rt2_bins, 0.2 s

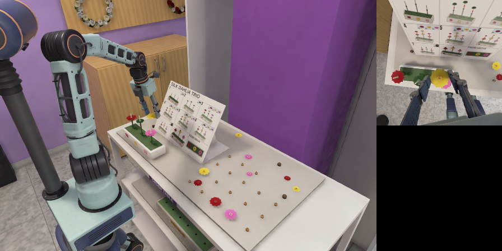R 427 240 227, 20 5 -98, 30 -95 1, 54. Base. Camera -136 -698 819, 55 65 -53, 75 -66 -4

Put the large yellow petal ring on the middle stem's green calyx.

0 117 161 132 129 128 122 162 128 128 128
